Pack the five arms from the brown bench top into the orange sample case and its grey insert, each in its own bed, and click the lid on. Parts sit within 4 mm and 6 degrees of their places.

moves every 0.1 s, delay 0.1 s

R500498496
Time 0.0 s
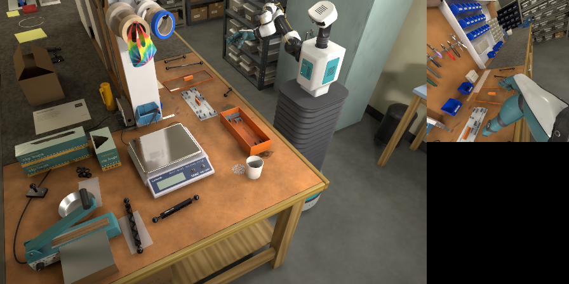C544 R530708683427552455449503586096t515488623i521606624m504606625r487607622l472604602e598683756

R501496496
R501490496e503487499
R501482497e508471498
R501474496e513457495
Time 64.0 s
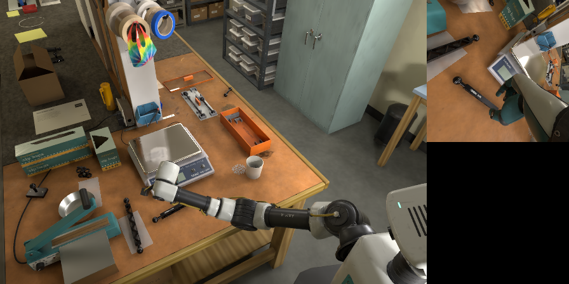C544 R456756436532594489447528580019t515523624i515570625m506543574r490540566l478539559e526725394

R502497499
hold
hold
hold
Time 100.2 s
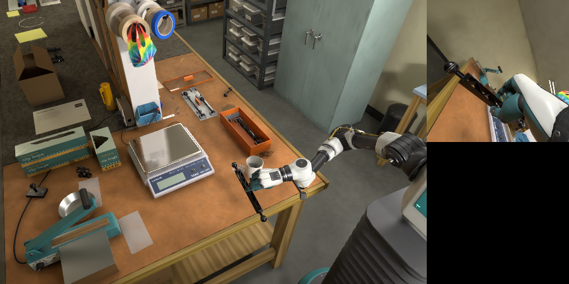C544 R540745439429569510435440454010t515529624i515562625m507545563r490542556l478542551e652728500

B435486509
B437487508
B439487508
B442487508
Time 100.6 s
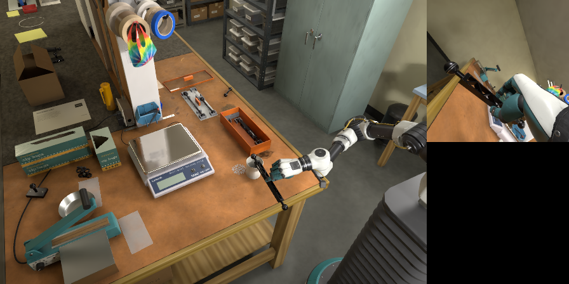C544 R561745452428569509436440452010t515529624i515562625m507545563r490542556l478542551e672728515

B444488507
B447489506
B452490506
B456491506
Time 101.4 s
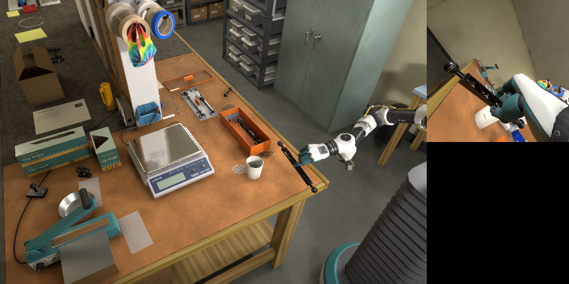C544 R593745471428569506438440450010t515529624i515562625m507545563r490542556l478542551e700728537

B478496503
B483497502
B488498501
hold
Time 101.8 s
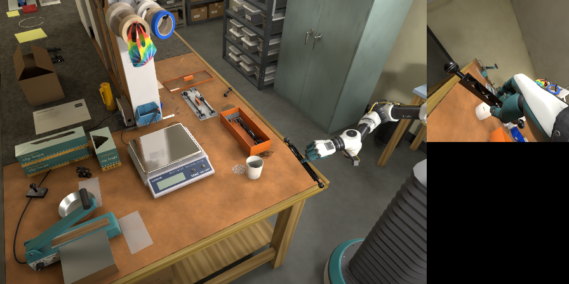C544 R599745476428569505438440449010t515529624i515562625m507545563r490542556l478542551e705728541

hold
hold
hold
hold
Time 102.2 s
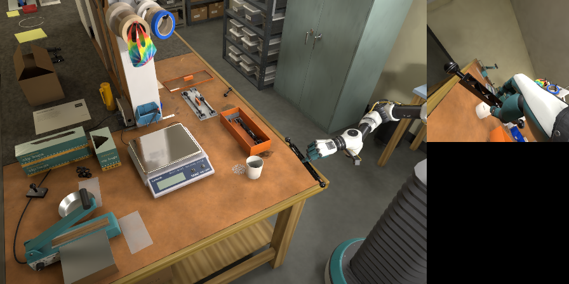C544 R599745475428569505438440449010t515529624i515562625m507545563r490542556l478542551e705728541

hold
hold
B500498500
B499496501
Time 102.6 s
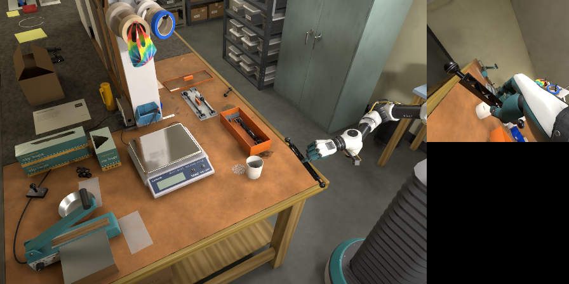C544 R600745476428569505438440449010t515529624i515562625m507545563r490542556l478542551e705728542

B498493502
B497489502
B497485502
B496483503
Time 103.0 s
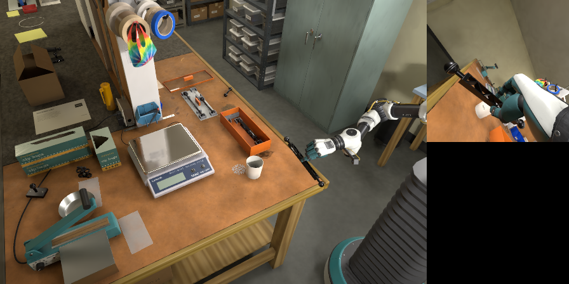C544 R598745478428569505438440449010t515529624i515562625m507545563r490542556l478542551e704728546

B496480504
B495477504
B495474504
B494472505
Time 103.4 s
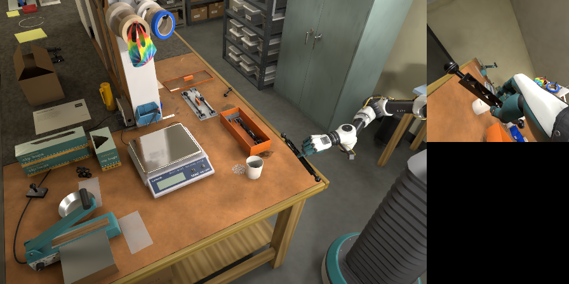C544 R596745485428569504439440448010t515529624i515562625m507545563r490542556l478542551e700728555

B493469506
B492466506
B492464506
B492462507
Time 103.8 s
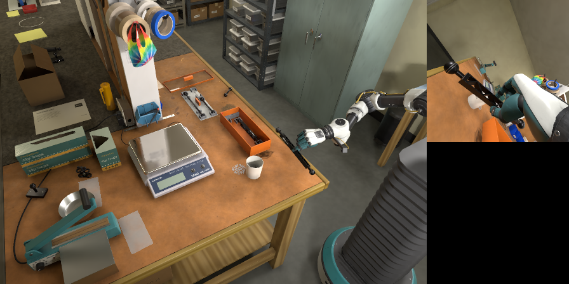C544 R591745496428569503440440447010t515529624i515562625m507545563r490542556l478542551e694728568

B492461507
B491459507
B491457508
B491456508
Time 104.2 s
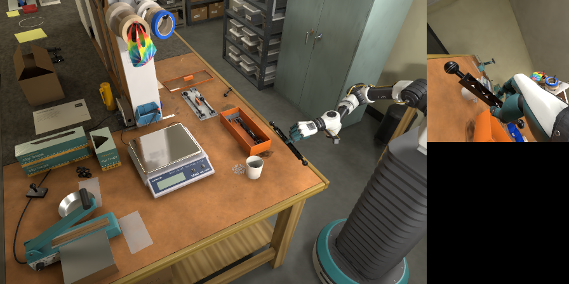C544 R586745509428569502441440446010t515529624i515562625m507545563r490542556l478542551e687728583

B490456508
B490454508
B490454509
B490454508
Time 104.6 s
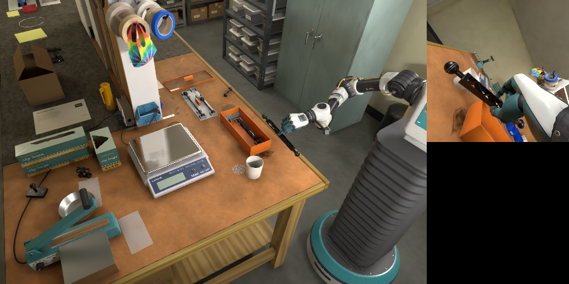C544 R579745525428569500442440445010t515529624i515562625m507545563r490542556l478542551e678728601

B490453508
B490453508
B490454509
B490454509
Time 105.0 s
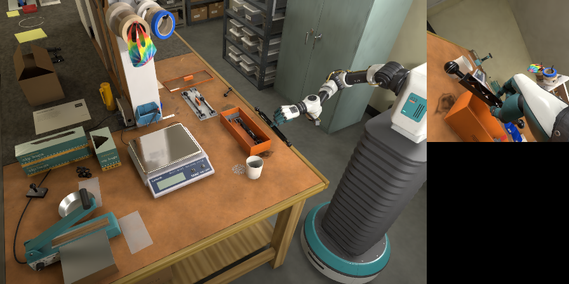C544 R571745540428569498444440443010t515529624i515562625m507545563r490542556l478542551e669728619

B490455508
B490456508
B491458507
B491459507
